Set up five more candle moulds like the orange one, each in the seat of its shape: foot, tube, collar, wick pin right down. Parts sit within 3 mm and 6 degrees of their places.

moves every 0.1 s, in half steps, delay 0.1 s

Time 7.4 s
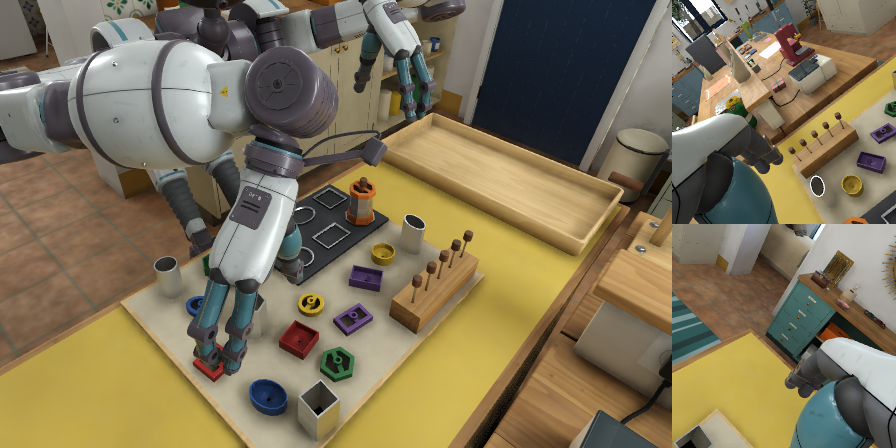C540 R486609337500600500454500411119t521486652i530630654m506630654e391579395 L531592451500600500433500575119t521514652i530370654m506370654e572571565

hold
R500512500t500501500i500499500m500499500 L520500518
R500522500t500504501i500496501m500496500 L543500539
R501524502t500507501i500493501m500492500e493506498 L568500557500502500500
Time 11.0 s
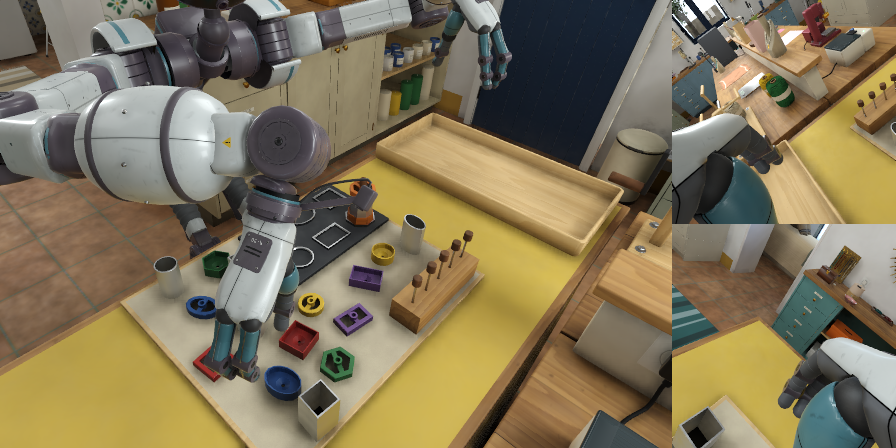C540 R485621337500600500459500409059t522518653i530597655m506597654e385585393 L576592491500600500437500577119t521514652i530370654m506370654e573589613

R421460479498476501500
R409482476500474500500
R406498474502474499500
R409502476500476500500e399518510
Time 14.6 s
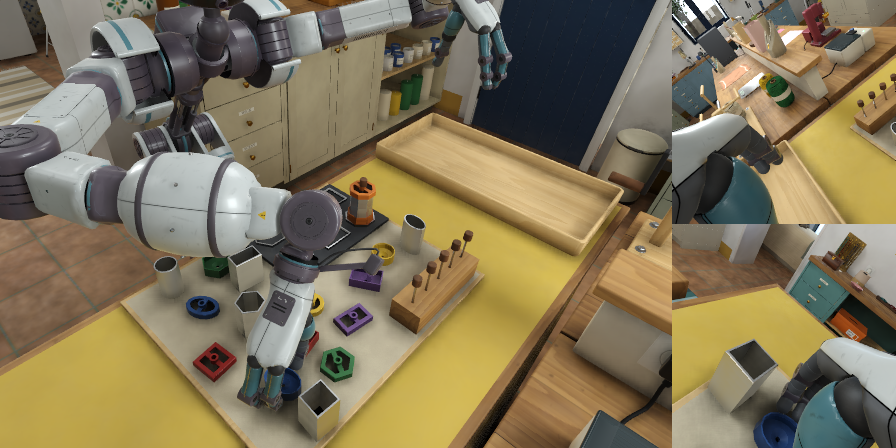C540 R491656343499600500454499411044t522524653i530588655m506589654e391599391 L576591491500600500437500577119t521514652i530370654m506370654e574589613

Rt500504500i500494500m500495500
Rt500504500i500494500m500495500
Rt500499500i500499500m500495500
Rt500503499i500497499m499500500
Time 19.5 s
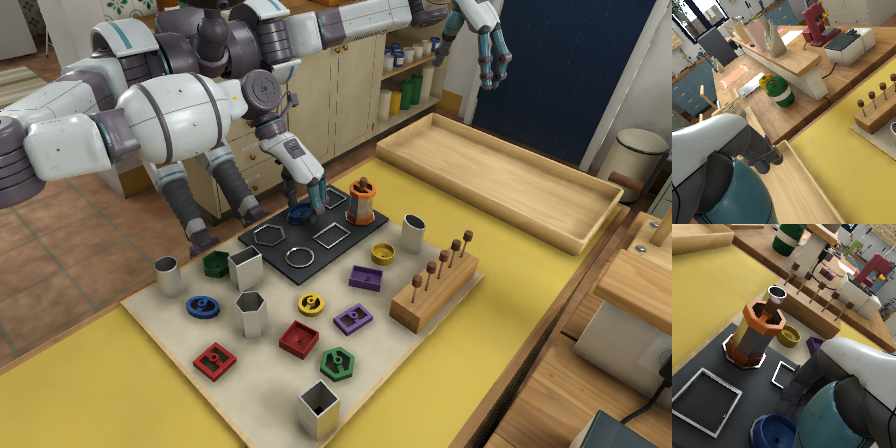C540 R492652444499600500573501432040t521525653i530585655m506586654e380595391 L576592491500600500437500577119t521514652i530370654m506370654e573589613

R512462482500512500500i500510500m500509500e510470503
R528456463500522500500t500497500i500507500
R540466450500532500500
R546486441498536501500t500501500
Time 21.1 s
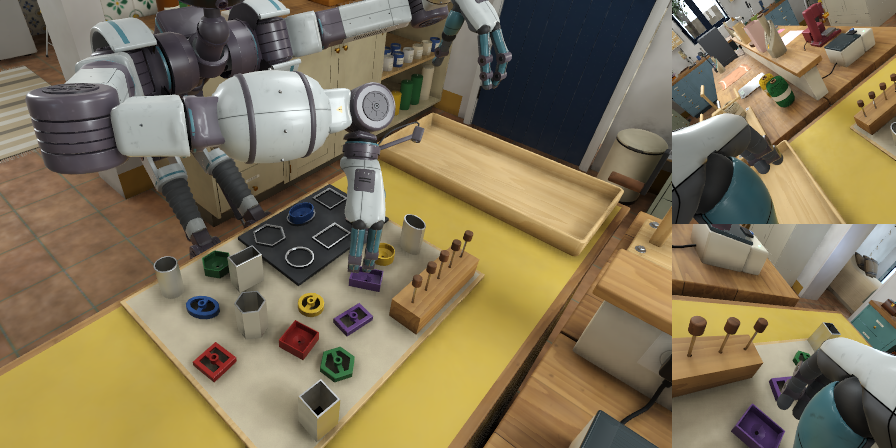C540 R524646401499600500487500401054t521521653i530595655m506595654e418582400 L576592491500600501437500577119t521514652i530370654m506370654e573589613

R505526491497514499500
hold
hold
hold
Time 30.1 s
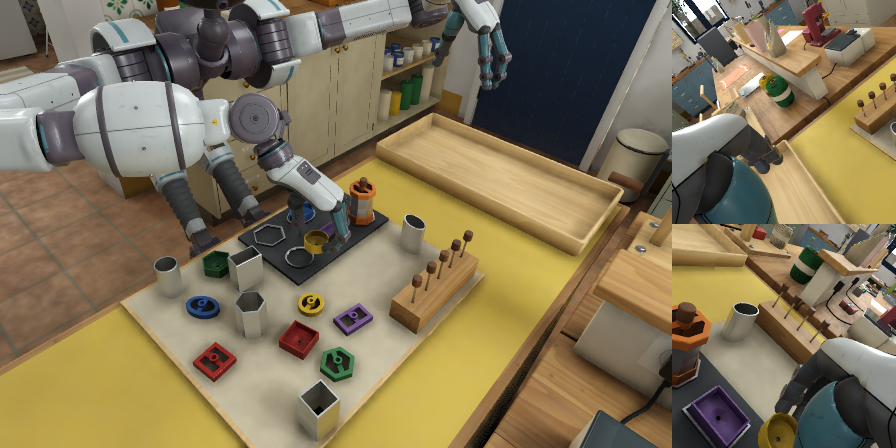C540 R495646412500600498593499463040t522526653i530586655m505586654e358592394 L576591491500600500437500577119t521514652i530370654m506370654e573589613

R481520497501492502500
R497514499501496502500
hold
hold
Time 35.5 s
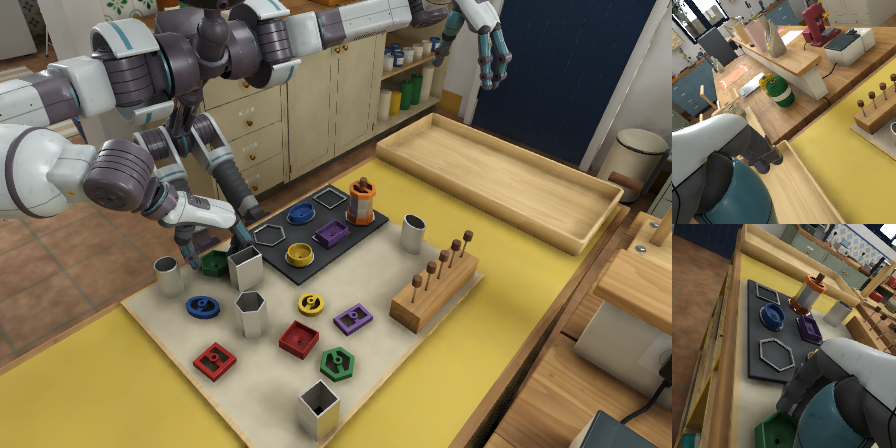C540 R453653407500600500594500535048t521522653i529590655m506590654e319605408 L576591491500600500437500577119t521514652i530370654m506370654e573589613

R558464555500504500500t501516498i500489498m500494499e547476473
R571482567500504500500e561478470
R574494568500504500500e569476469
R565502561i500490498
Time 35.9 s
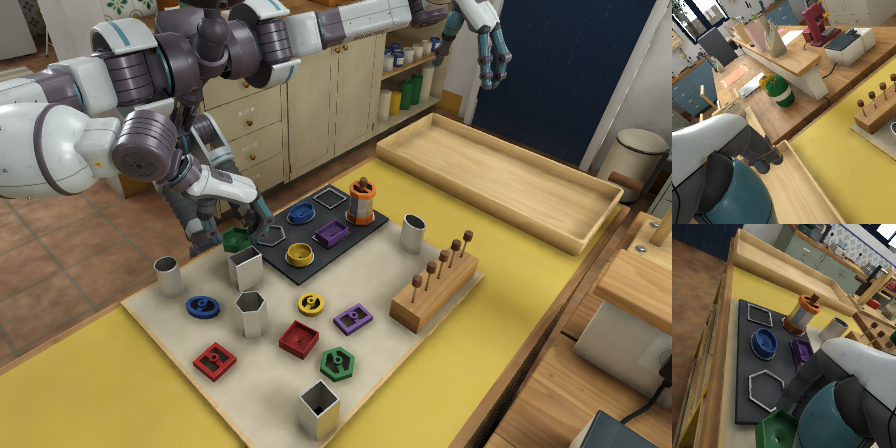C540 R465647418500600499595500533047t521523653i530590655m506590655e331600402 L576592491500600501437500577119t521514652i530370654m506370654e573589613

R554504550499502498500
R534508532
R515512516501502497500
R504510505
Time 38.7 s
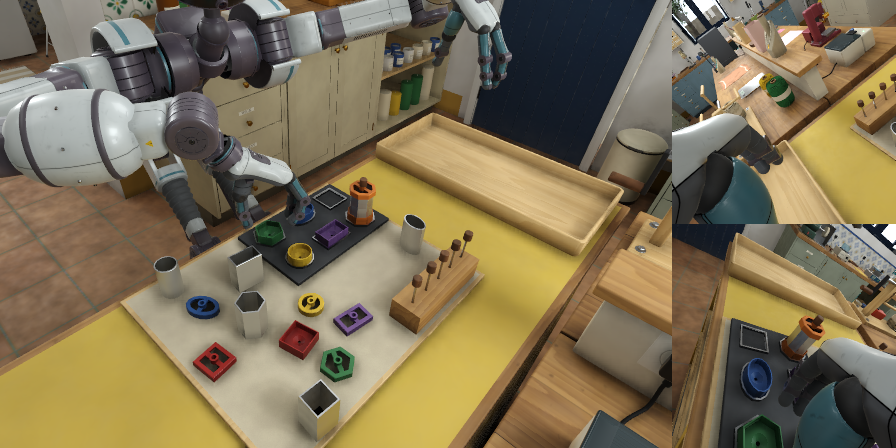C540 R477641422501600497592500538065t521515654i530600655m506601655e343597397 L576591491500600500437500577119t521514652i530370654m506370654e573589613

R527484405503472501500e548498485
R530494402501472502500e552504484
R529500403500472500500e558510484
R529500403500472500500e567504484
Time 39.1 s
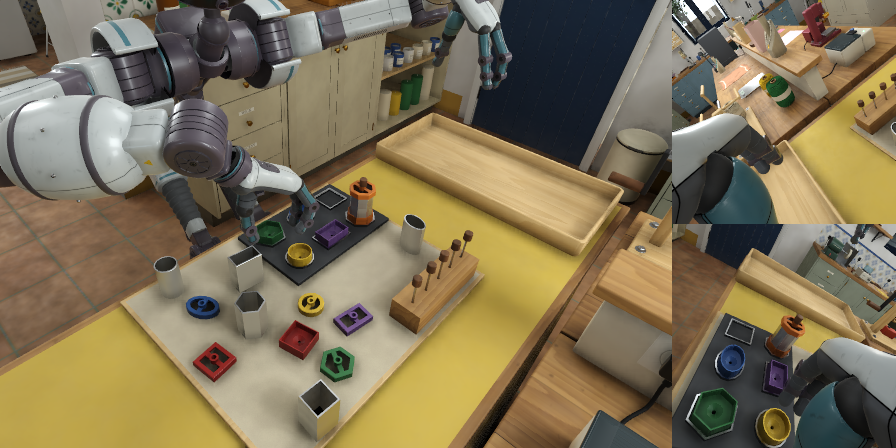C540 R484637401501600499581500558064t521516654i530600655m506601655e354597394 L576592491500600501437500577119t521514652i530370654m506370654e573589613

R529500403498472501500
R531500404498472501500
R529506405498472501500
R529512405498474501500e589506491
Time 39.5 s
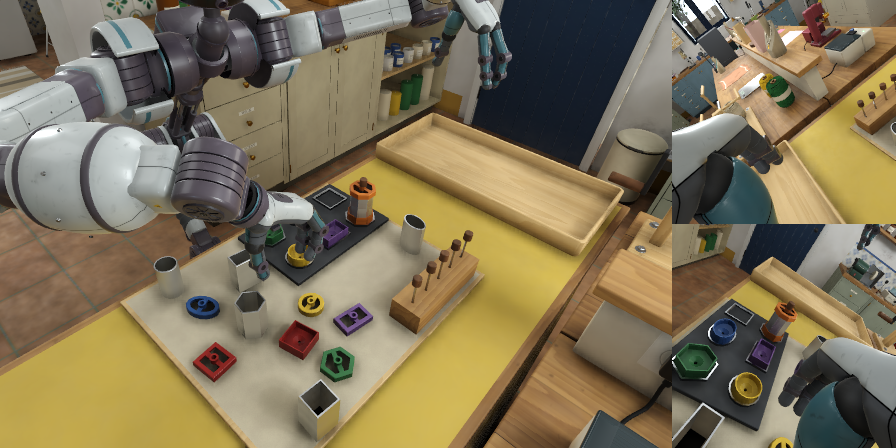C540 R490637381501600500567499574064t521516654i530600655m506601655e370599391 L576591491500600500437500577119t521514652i530370654m506370654e573589613

R527530410498474501500e590504495
R523548422498474501500
R515556451496478501500
R508556476497482503500
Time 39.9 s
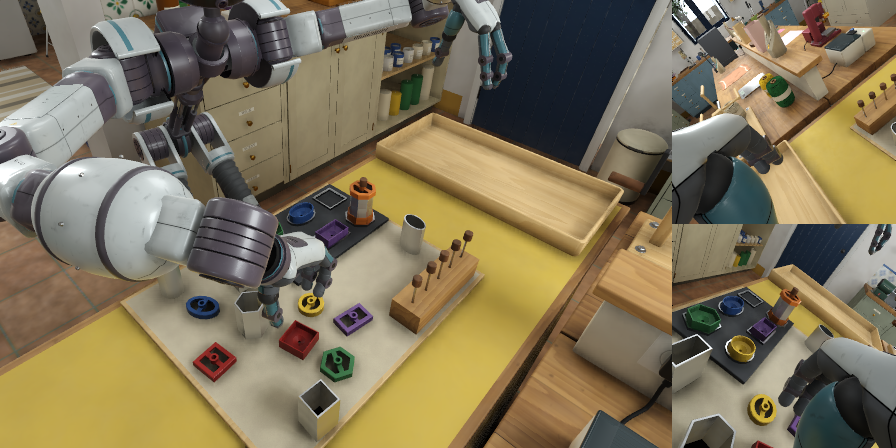C540 R494644366502600501554498584064t521516654i530600655m506601655e386603391 L576591491500600500437500577119t521514652i530370654m506370654e573588613

R503532492
R499510498
hold
hold
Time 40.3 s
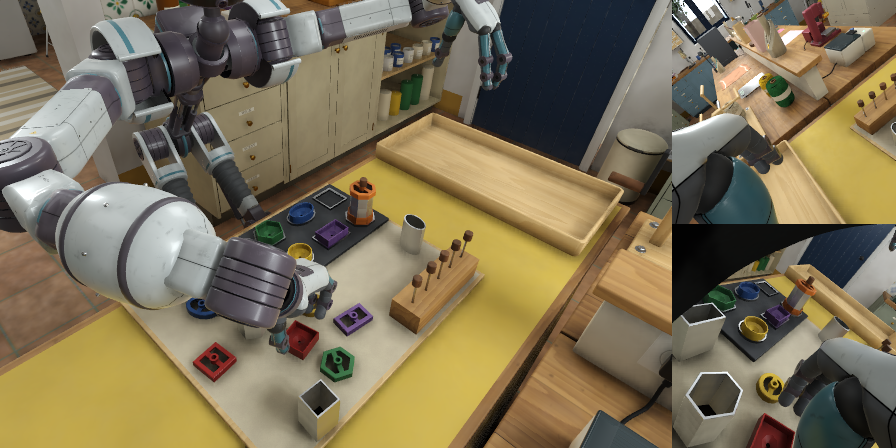C540 R495650364500600500549500587064t521516654i530600655m506601655e388605391 L576592491500600500437500577119t521514652i530370654m506370654e573588613

R500516500t500503500i500498500m500497500
R502530499t500506500i500495500m500494500
R500534500i500495500e496510500
R500524500t500505500i500495500m500494500e496504500
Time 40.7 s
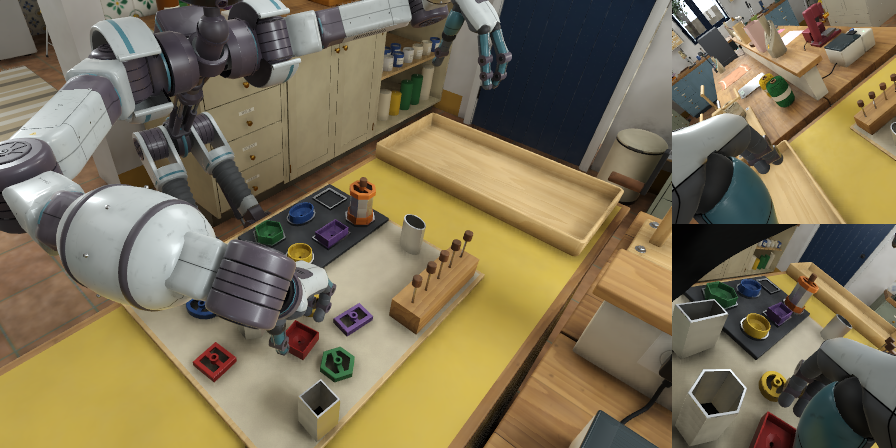C540 R495655364500600500549500587055t521520654i530596655m506596655e388606391 L576592491500600500437500577119t521514652i530370654m506370654e573588613

R500512500t500504500i500494500m500494500
Rt500504500i500494500m500494500
R500500500t500505500i500494500m500494500
Rt500500499i500494500m500498500
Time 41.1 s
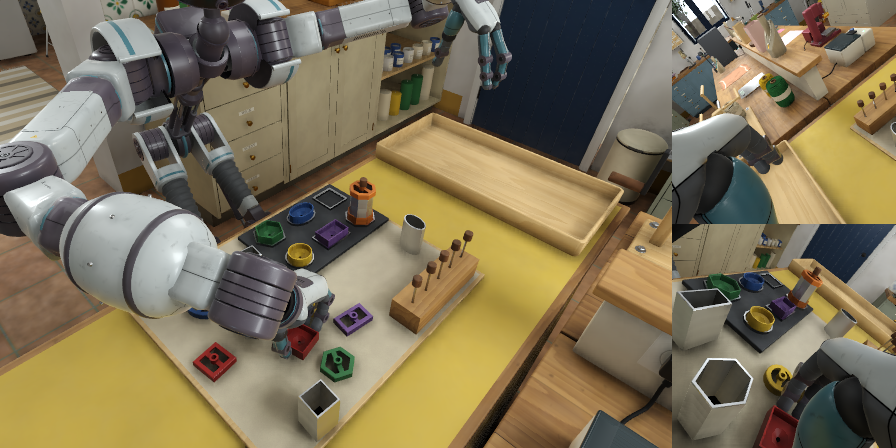C540 R495656364500600500549500587046t522523654i530590655m506590655e388607390 L576591491500600500437500577119t521514652i530370654m506370654e573589613

Rt500504499i500498499m500498499
R500496500t500510498i500496498m500497498
R501474504t501516497i500493498m500496498
R502446510499502498500t501516498i500492499m500495499
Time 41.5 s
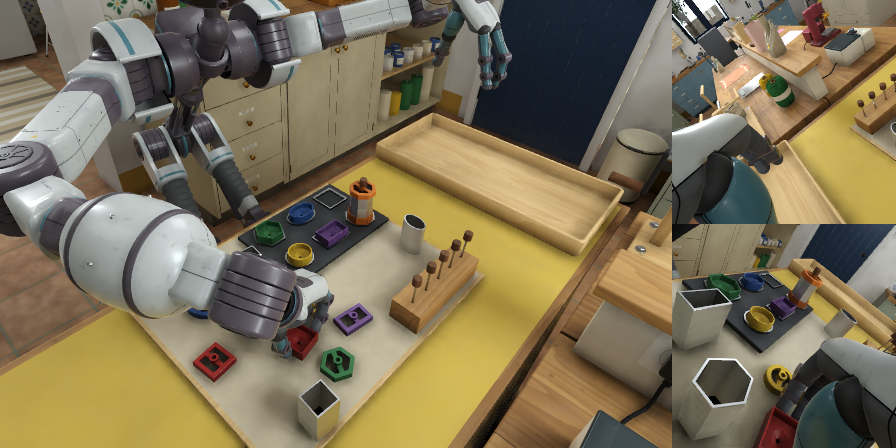C540 R495654364500600500549500587044t522525653i530588654m506589654e388606390 L576592491500600501437500577119t521514652i530370654m506370654e573589613

R503420529499504498500t501515498m500495499e487462501
R504412550500506500500t501514498i500491499
R508420576500506500500
R511442593500506500500
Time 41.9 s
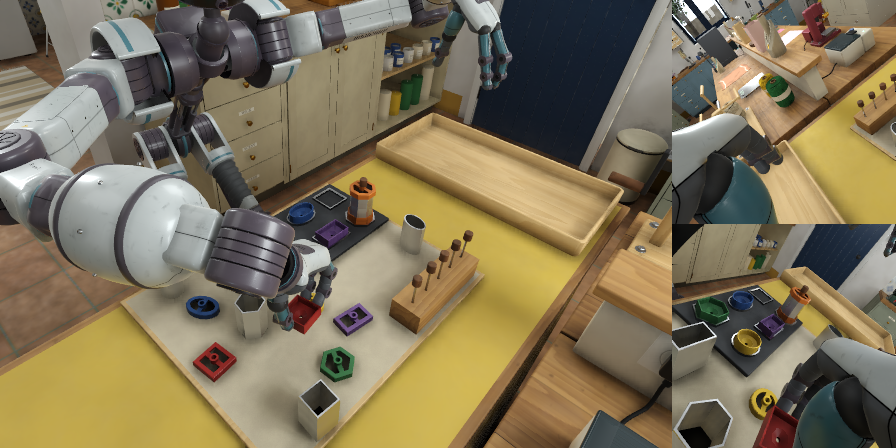C540 R496639371501600499552500585043t522525653i530589655m506589655e384599391 L576591491500600500437500577119t521514652i530370654m506370654e573589613

R512460603500506500500e475476501
R514474606503506501500e477480502
R513486611503506501500e479490502
R512494613502506499500e481496501
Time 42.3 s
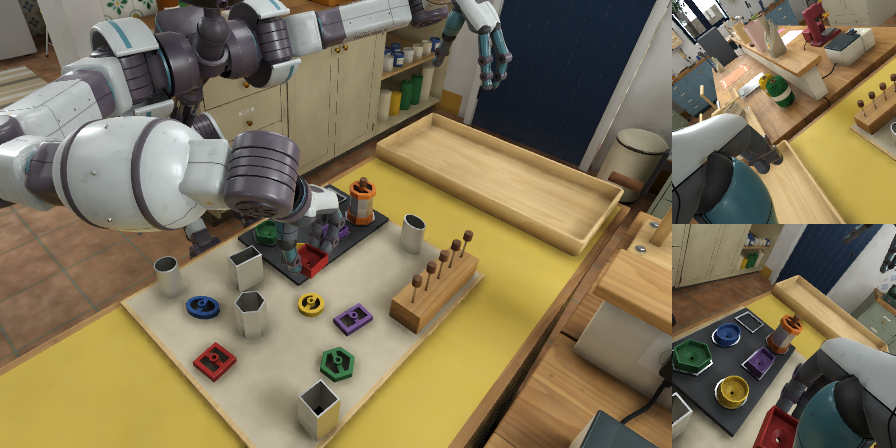C540 R498632396500600499556501583043t522525653i530589655m506589655e379595391 L576592491500600500437500577119t521514652i530370654m506370654e573589613

R512498613502506499500e486492501
R514498613502506499500e496492501
R514502613502506499500e503492501
R515502614502506499500e507488502
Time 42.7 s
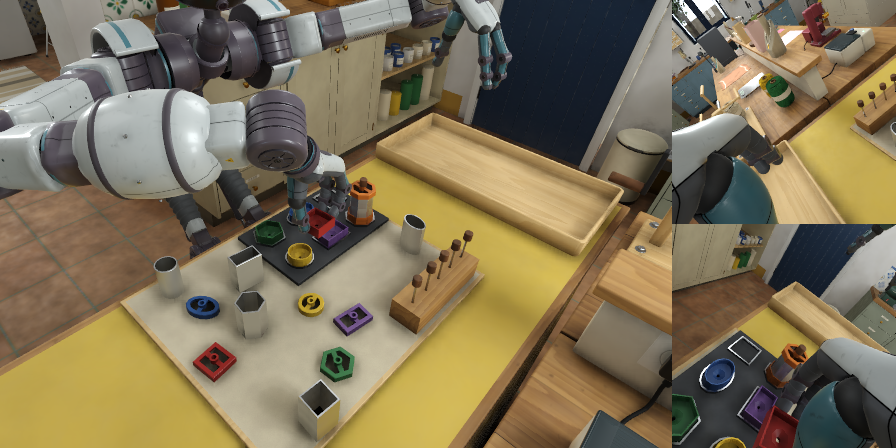C540 R501631419500600498560501580043t522525653i530589655m506589655e378593392 L576591491500600500437500577119t521514652i530370654m506370654e573589613

R515502614502506499500e512486502
R514502613502506499500e520484503
R514504613502506499500e525482503
R513508611502506499500e529482504
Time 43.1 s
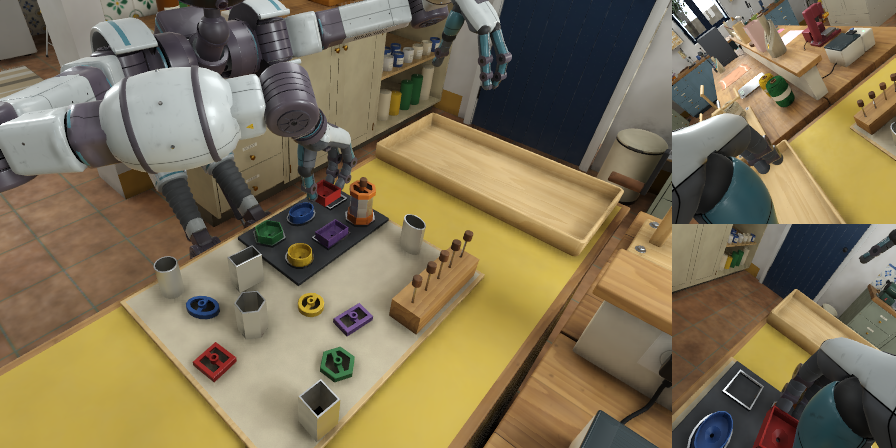C540 R503631440500600498563501577043t522525653i530589655m506589655e382589392 L576592491500600501437500577119t521514652i530370654m506370654e573589613

R512530603502506499500e529492502
R510554586502506499500e530504501
R508572553502504499500e518516497
R506572521e506524493
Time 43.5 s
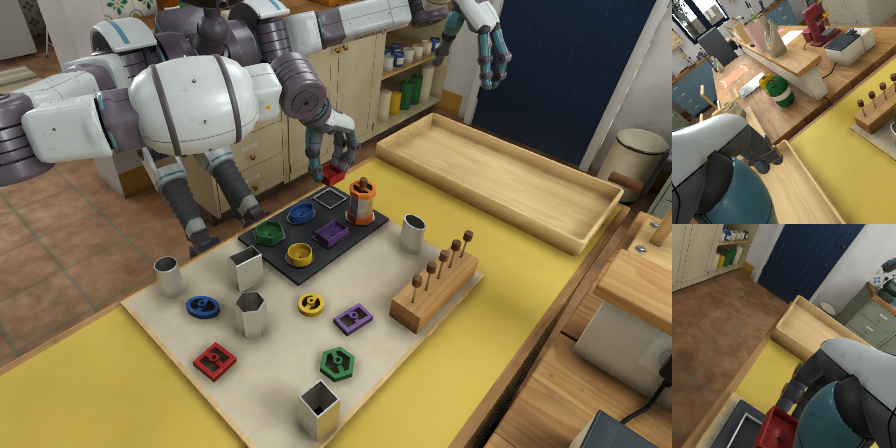C540 R506639460500600499567501575043t522525653i530589655m506589655e388588393 L576592491500600500437500577119t521514652i530370654m506370654e573589613

R501558504
R498538501
hold
R500504500
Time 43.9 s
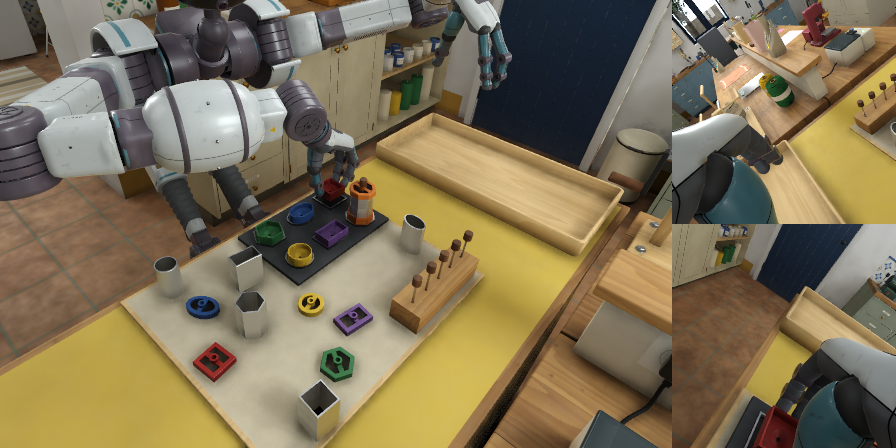C540 R506649461500600499567501574043t522525653i530589655m506589655e389592392 L576592491500600500437500577119t521514652i530370654m506370654e573589613

hold
hold
R502506499502500499500
R502512499504500499500
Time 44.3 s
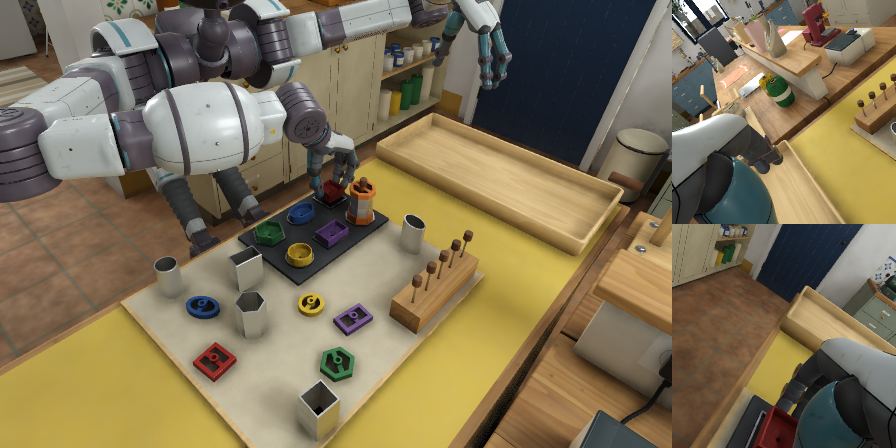C540 R506650461500600500567500574043t522525653i530589655m506589655e389593392 L576591491500600500437500577119t521514652i530370654m506370654e573589613

R502516499
R500514500
R500512500
R500510500
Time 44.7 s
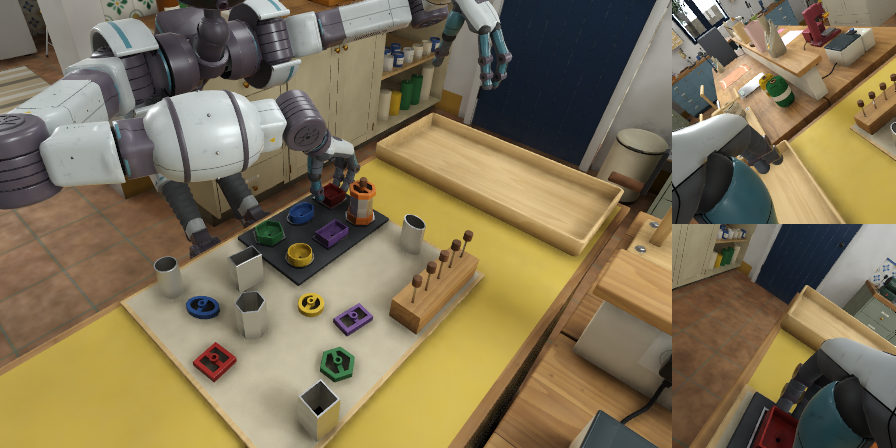C540 R506653461501600501567499574043t522525653i530589655m506589655e388595391 L576592491500600500437500577119t521514652i530370654m506370654e573589613

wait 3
R500500500t501510499i499493499m500496499
Rt500503500i500498500m500499500
R500498500t500499500i500501500m500501500
hold
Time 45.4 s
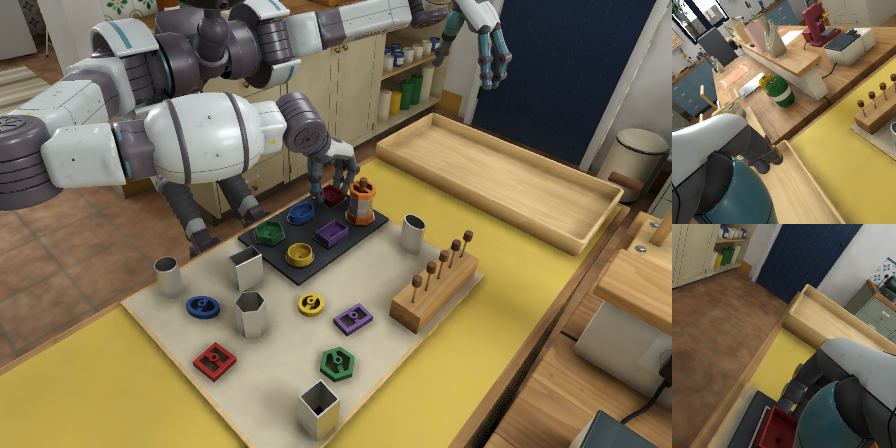C540 R506653461501600501567499574045t522524654i530589655m506590655e388595391 L576592491500600500437500577119t521514652i530370654m506370654e573589613

R500498500i500501500m500501500
R500494500t500499500i500501500m500501500
R500484500t500497500i500503500m500503500
R502470499t500493500i500507500m500507500e499480503
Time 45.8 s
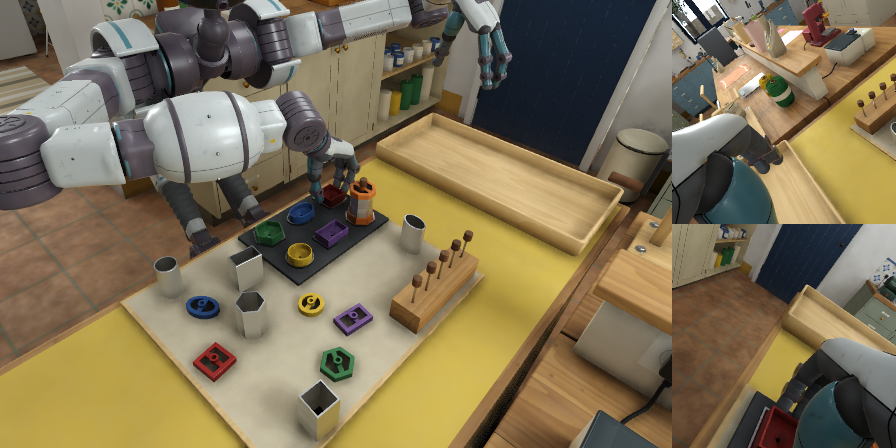C540 R506652461501600501567499574049t521522653i530591655m506592655e388595391 L576592491500600500437500577119t521514652i530370654m506370654e573589613

R507442495501502502500t500495500e501468504
R516416487500506500500t500498500e503456507
R534412472500508500500e516460509
R552422458500510500500e527466509
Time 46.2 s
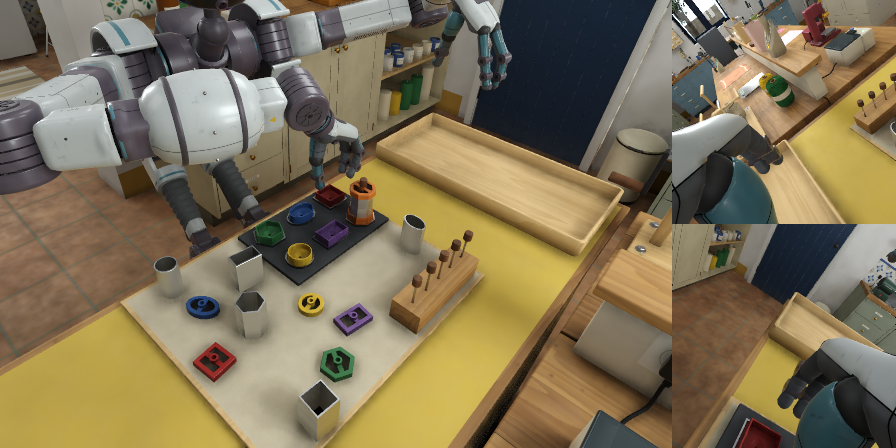C540 R510637458501600501569499572059t521518653i530597655m506598655e390587393 L576591491500600500437500577119t521514652i530370654m506370654e573589613

R567446446500512500500e542478509
R577466440500512500500e549486509
R581482434498510501500e553492509
R583494433497510499500e558500510
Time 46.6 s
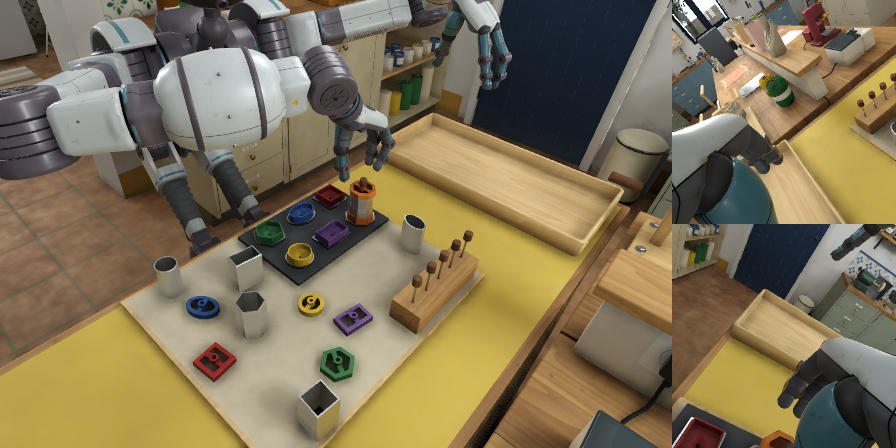C540 R525628446500600501575499566059t521518653i530597655m506598655e400584395 L576591491500600500437500577119t521514652i530370654m506370654e573589613

R583500433497512499500e560504511
R583504433497512499500e561504513
R580518436497512499500e559506513
R574534441497512499500e554516511
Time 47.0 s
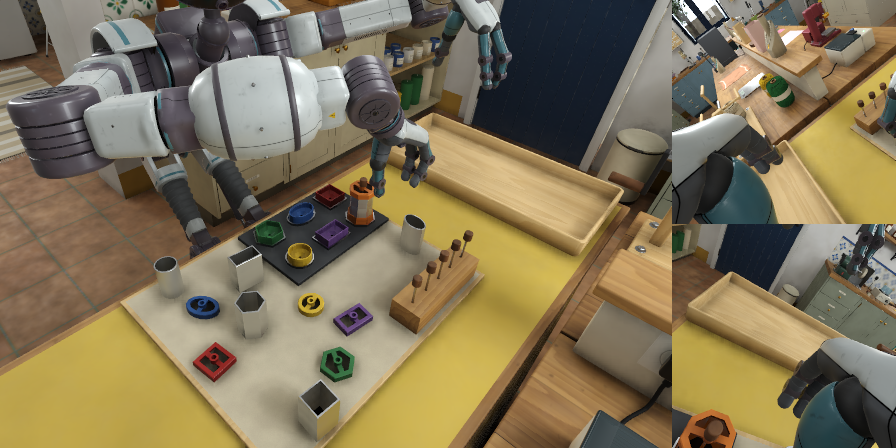C540 R542629432500600501580500560059t521518653i530597655m506598655e412585397 L576592491500600501437500577119t521514652i530370654m506370654e573589613

R550548459497510499500e535522506
R525552477497506499500e515522500
R508536493
hold
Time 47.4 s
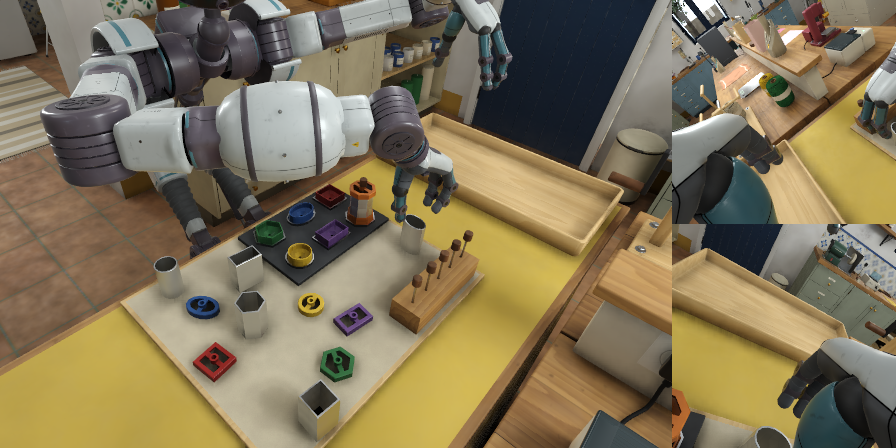C540 R549638426500600500583500556059t521518653i530597655m506598655e418589398 L576592491500600500437500577119t521514652i530370654m506370654e573589613

R500500500499502498500
R500500500
hold
R500504500t500503500i500497500m500497500
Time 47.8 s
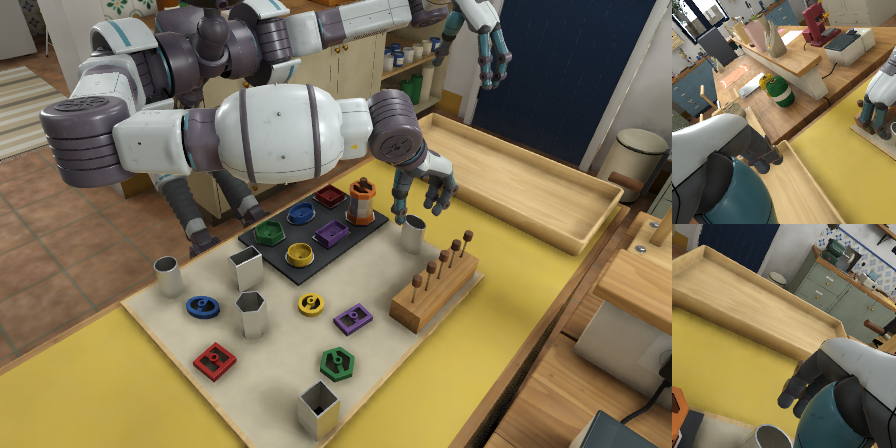C540 R549638426501600500583500556059t521518653i530597655m506598655e417589398 L576592491500600500437500577119t521514652i530370654m506370654e573589613

R500518500t500507500i500494500m500494500
R500532500i500494500
R500536500t500505500i500493500m500494500
R499530498t500504500i500493500m500494500
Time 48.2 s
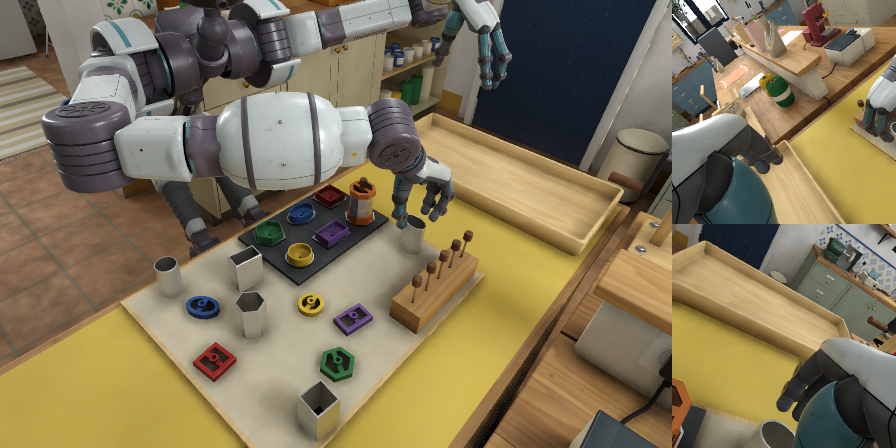C540 R549643426501600500583500556046t522525654i530591655m506591655e417592397 L576592491500600500437500577119t521514652i530370654m506370654e573589613

R500518500t500504500i500493500m500494500
R500506500499502498500t500504500i500493500m500494500
Rt500505500i500493500m500494500
Rt500505500i500493500m500494500
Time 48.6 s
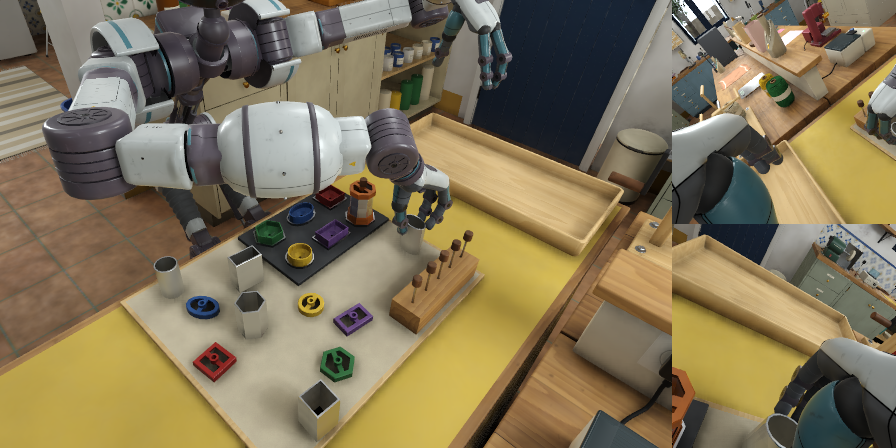C540 R549645426501600499584499555033t522529654i530582655m506584655e417593397 L576591491500600500437500577119t521514652i530370654m506370654e573589613

Rt500501499i500498499m500494499
Rm500494499
Rt500510498i500492498m500497499
Rt502525494i499483495m500495497
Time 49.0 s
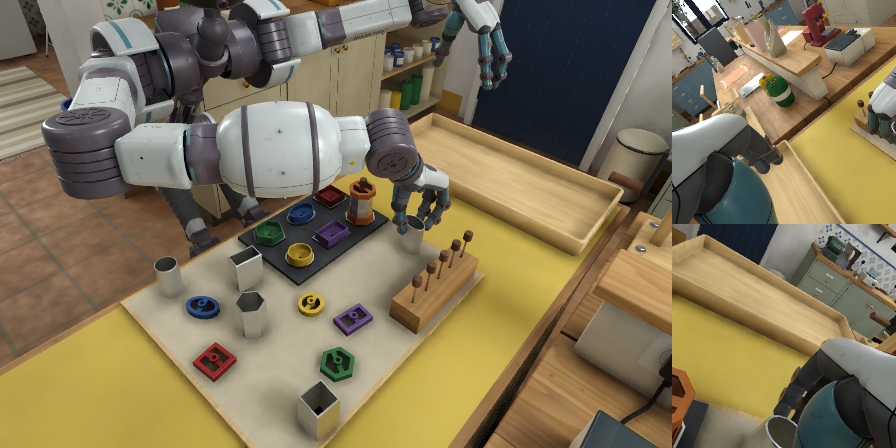C540 R549646426501600499584499555030t522529653i530580655m506579655e417593397 L576592491500600500437500577119t521514652i530370654m506370654e573589613

Rt503538488i499476492m501491495
R500494500t504540486i499474490m501489495
R498472501500504500500t504538487e497472503
R496446501500512500500
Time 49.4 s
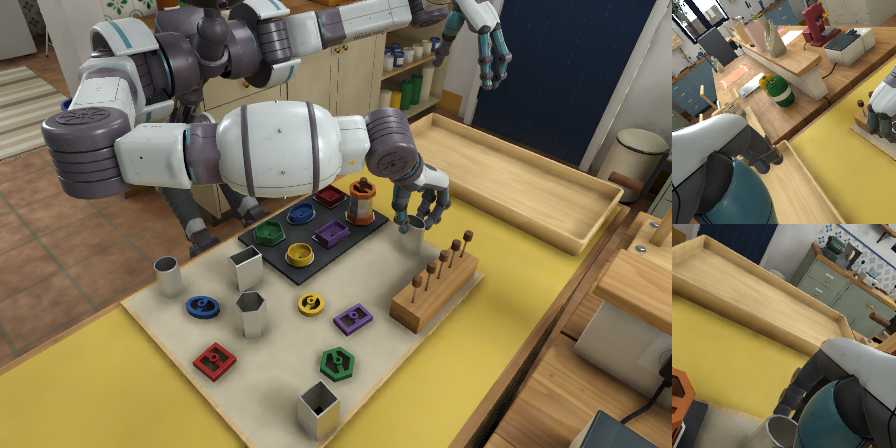C540 R549644426501600500584499554027t521532653i530579655m506579654e416592397 L576592491500600501437500577119t521514652i530370654m506370654e573589613

R489422504500524500500
R481414507500534500500
R468412511500538500500e454418509
R456418515500538500500e442414512
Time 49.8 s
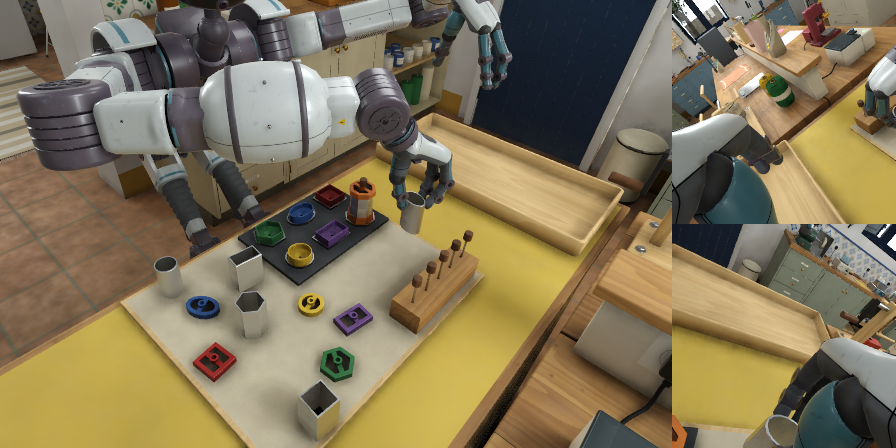C540 R544625428501600499595500531027t521532653i530579655m506579654e410578399 L576592491500600500437500577119t521514652i530370654m506370654e573589613

R443428518500538500500
R432444523500538500500e429452504
R421460524500538500500e426490492
R417474524501540502500e431508488
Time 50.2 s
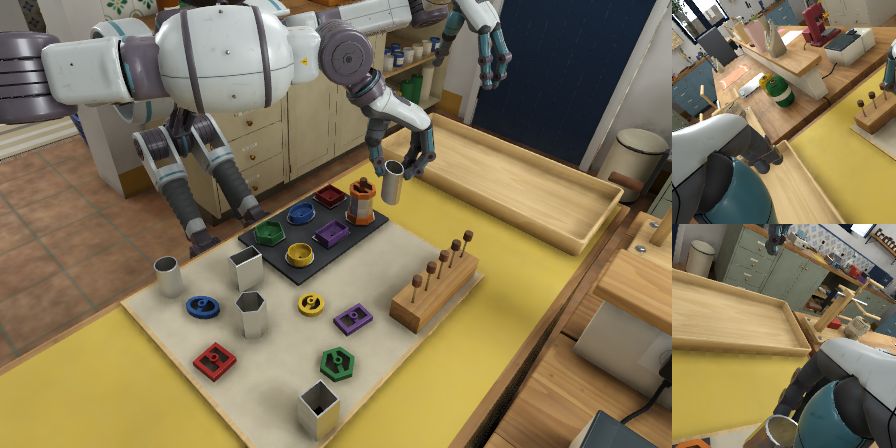C540 R530614433501600499600499504027t521532653i530579655m506579654e395568399 L576592491500600500437500577119t521514652i530370654m506370654e573589613

R415486525501540502500e437520486
R412494528501540502500e441526487
R412504528501538502500e444524490
R411514526501538502500e447514495
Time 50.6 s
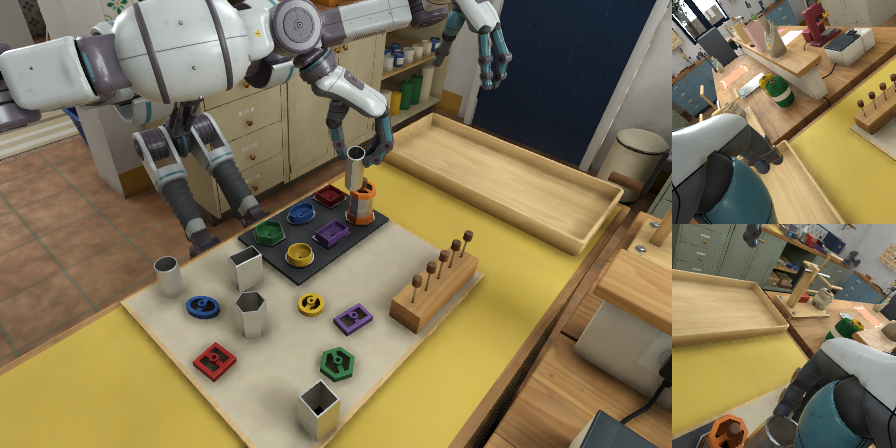C540 R514613437501600499598499479027t521532653i530579655m506579654e382572397 L576592491500600500437500577119t521514652i530370654m506370654e573589613

R415526525501538502500e455520494
R420538525501540502500e465522494
R432554523501540502500
R445566517500538504500
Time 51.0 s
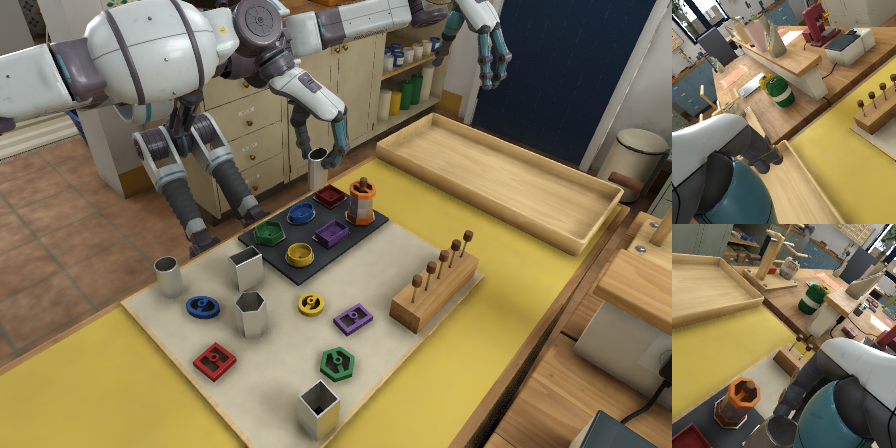C540 R497620442502600499588498452027t521532653i530579655m506579654e373576396 L576591491500600500437500577119t521514652i530370654m506370654e573589613

R464572512500534504500
R481566507501528502500e521508498
R493548503501520502500
R498526501499512503500t505538487
